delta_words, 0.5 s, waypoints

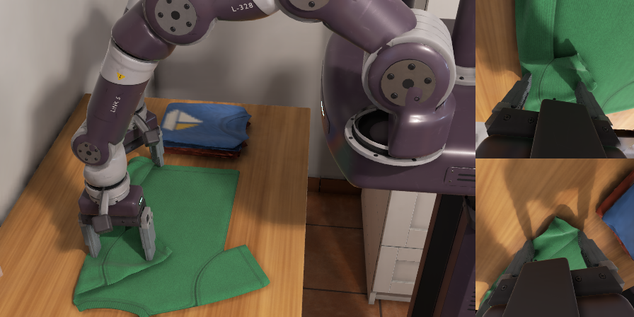R -195 745 984, 5 100 5, 70 -7 71, 86. L -194 744 762, 6 100 -1, 99 -6 -12, 86. Base. Camera 1555, 0 59 81, 100 0 0

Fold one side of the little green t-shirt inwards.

R right 2 up 2 away 2 open 8 L right 3 down 1 near 1 tipaway 0 open 8 B500500500
